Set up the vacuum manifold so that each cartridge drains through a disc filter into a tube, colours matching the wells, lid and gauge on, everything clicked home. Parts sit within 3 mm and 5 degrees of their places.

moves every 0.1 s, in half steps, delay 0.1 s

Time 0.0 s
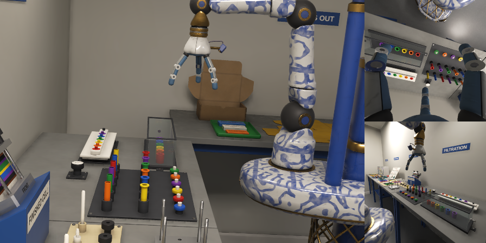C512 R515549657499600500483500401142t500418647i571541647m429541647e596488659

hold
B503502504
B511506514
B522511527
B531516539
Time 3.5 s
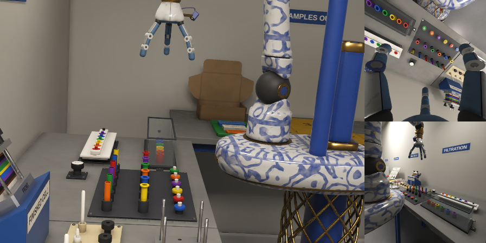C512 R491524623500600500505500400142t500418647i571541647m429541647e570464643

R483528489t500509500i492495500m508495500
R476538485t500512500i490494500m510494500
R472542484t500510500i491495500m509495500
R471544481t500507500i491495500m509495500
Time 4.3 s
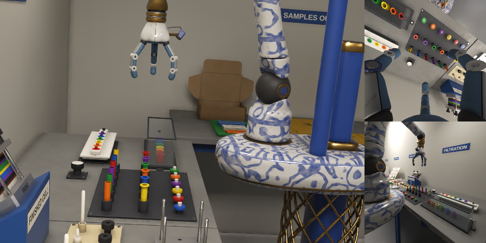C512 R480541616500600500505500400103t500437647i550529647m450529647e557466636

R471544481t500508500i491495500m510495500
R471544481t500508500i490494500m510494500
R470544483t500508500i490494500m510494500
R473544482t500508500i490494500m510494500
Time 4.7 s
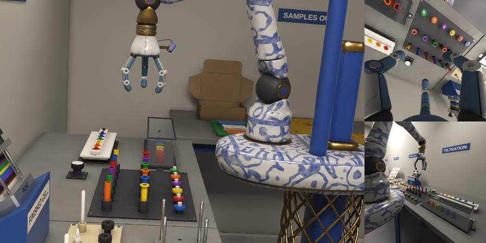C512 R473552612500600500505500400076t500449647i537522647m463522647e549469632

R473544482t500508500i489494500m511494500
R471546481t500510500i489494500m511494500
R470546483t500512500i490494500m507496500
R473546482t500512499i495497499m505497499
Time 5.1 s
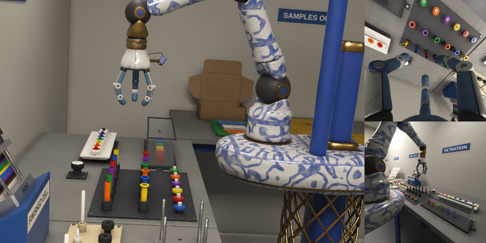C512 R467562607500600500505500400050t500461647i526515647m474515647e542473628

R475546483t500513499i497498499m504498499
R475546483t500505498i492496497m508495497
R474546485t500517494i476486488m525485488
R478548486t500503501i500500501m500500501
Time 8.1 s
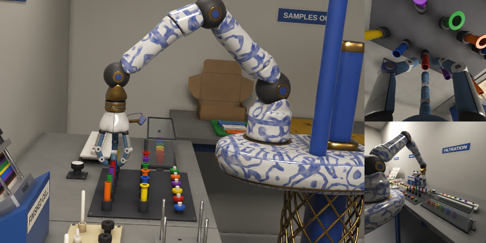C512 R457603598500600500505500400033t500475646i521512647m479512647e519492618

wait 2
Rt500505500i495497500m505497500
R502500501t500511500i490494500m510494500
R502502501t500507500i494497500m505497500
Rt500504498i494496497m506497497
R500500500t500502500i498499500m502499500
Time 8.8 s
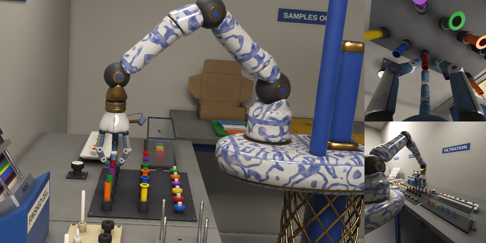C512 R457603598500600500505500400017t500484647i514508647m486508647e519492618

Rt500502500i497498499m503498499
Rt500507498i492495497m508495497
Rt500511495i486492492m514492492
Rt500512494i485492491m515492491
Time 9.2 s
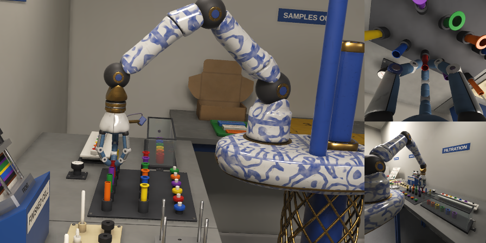C512 R457603598500600500505500400011t500486646i511506646m489506646e519492618

hold
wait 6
R500482500
R500460500
R500434500e525476502
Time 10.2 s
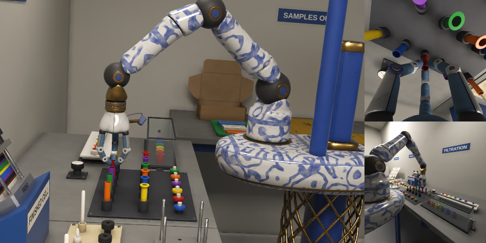C512 R457601598500600500505500400010t500486646i511506646m489506645e521491618

R501416503
R510410517
R519416536
R530432558
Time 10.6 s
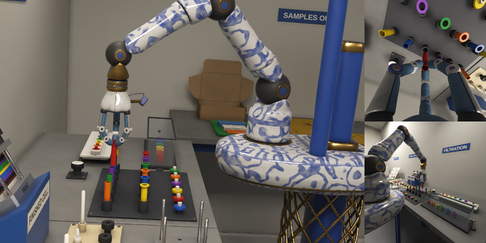C512 R460581602499600500505500400010t500486646i511506646m489506645e529482622

R539446573
R545458584
R548468587
R548474587
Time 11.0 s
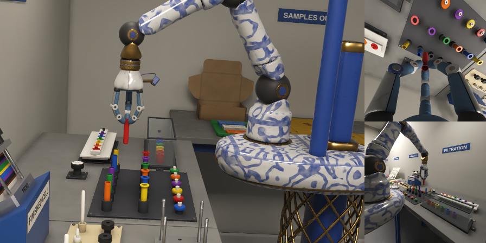C512 R467573617499600499505499400010t500486646i511506646m489506645e540473632

R547478589
R548482592
R549490590
R549502590
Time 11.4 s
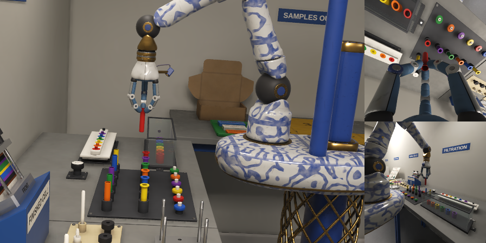C512 R478568636499600499505499400010t500486646i511506646m489506645e551468640

R548516587
R543538579
R539558568
R527576550
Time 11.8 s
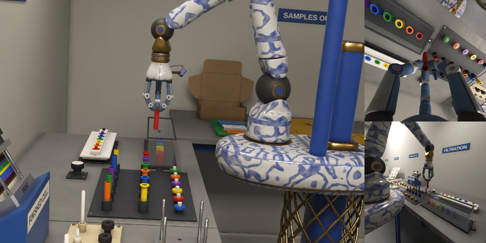C512 R487574654499600499505499400010t500486646i511506646m489506645e553467644

R515584530
R507570514e451516492
R505550504t500511494i487491492m513492492e463514491
R502528501e480508496
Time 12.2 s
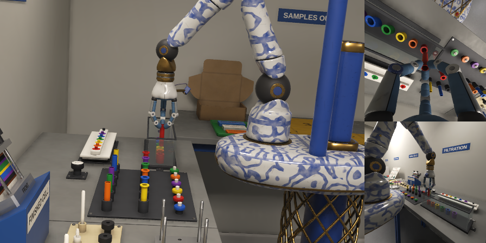C512 R490591660500600500505500400010t500486646i511506646m489506645e544470643

R500512500
R500504500
hold
hold
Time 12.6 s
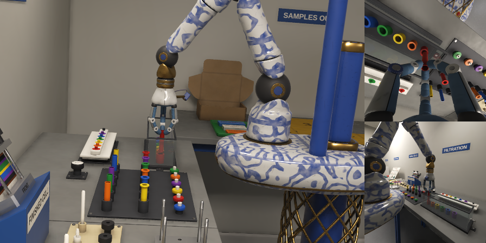C512 R490593660500600500505500400010t500486646i511506646m489506645e543471643

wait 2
R497502503
R496504505
R497508503
R500510500
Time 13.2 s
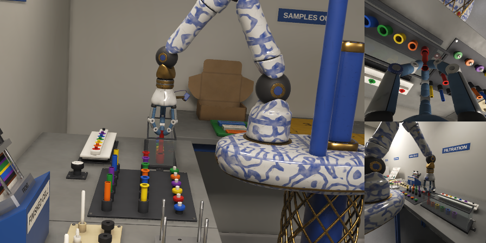C512 R490593661500600500505500400010t500486646i511506646m489506645e541471644

R500514500
R500516500
R500522500
R500526500
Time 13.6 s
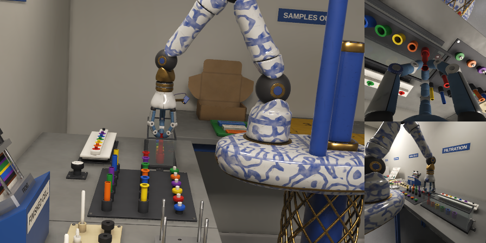C512 R490597661500600500505500400010t500486646i511506646m489506645e539473644

R500526500
R502520501
R502512501
R500506500
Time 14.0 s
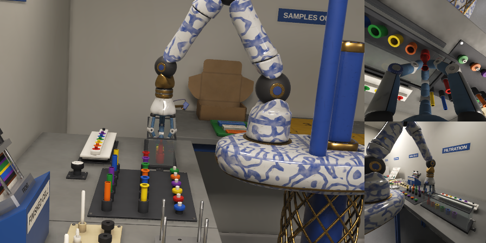C512 R490602661500600500505500400010t500486646i511506646m489506645e535474644

Ri486493492
hold
R500500500
hold
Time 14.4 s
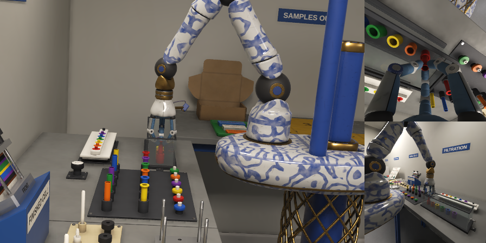C512 R490602661500600500505500400010t500486645i511507646m489506645e535475644

Rt500508496i490494494m510494494
Rt500503499i496498498m503498498
Rt500499500i501500500m499500500
Rt500499500i501501500m499501500
Rt500498500i502501500m499501500
Rt500498500i502501500m498501500
Rt500497500i503501500m497501500
Ri503502500m497502500
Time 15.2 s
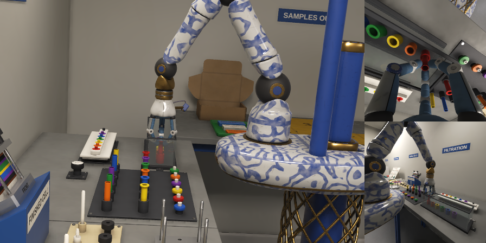C512 R490602661500600500505500400016t500483646i514508646m486508646e535475644

Rt500498500
Ri502502500m498502500
Rm498501501
Ri502501501m497501501
Ri502502501
Rm497501501
hold
Rt500498500i503503501m495502501
R500494500i504503501m494502501
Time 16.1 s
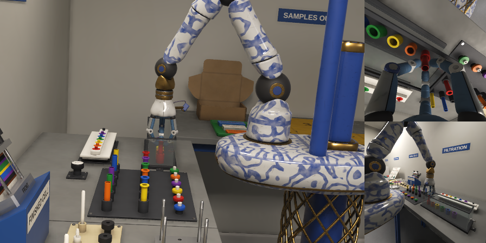C512 R490602661500600500505500400022t500481646i517509646m484510646e535475644

R500486500m493503501
R498470499t500499500i504503501
R496452494t500498501i504503501m494502501
R492438473501500498500i501501500
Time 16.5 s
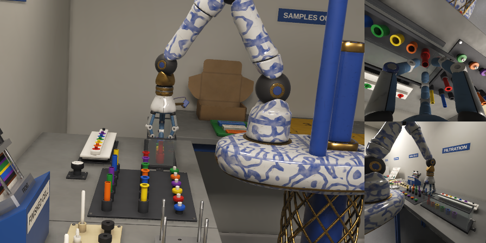C512 R489596660499600500505500400031t500479646i521512647m478512647e540472644

R487434449i500499500m501500500
R479448422t500499500m503499500
R471468403i499499500
R469488394
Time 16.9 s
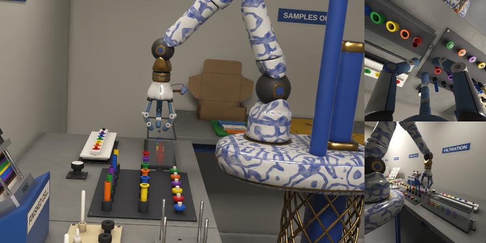C512 R484585642500600501505501400031t500477647i521512647m479512647e546469639

R469500392
R471506393
R471510394
R471512394
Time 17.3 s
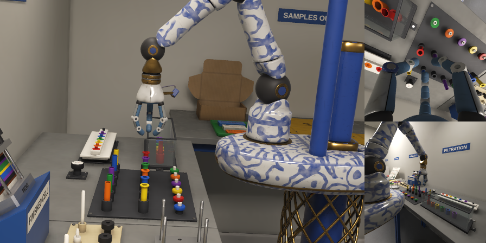C512 R479586622501600501505501400031t500477647i520512647m479512647e541473631

R469514392e472526447
R471514393
R471514394
R468512395
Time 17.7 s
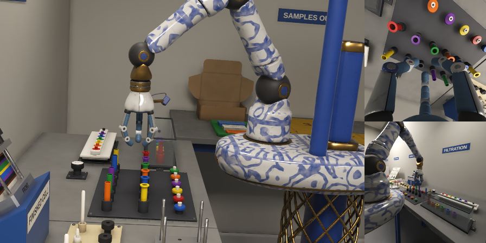C512 R472589596501600501505501400031t500477647i520512647m479512647e534479619

R469512394
R471512393
R471512394
R471514394
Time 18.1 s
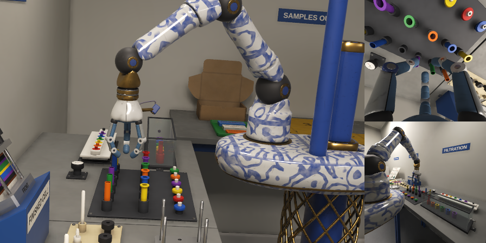C512 R467591575501600501505501400031t500477647i520512647m479512647e528489608

R470518396
R471526403e478570445
R476536418
R484544450
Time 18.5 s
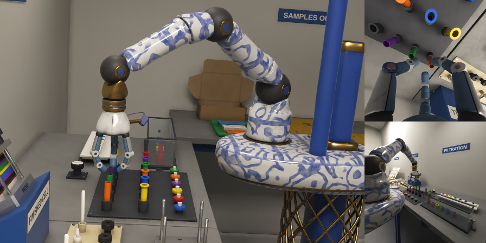C512 R461598553501600501505501400031t500477647i520512647m479512647e523505597

R493542482
R496528498
R499514502499500502500
hold
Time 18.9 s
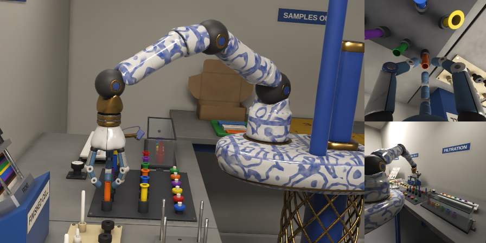C512 R460603552501600500505500400031t500477647i520512647m479512647e521509595

R500502500
hold
hold
hold
R501498503t500503500i497498500m504498500
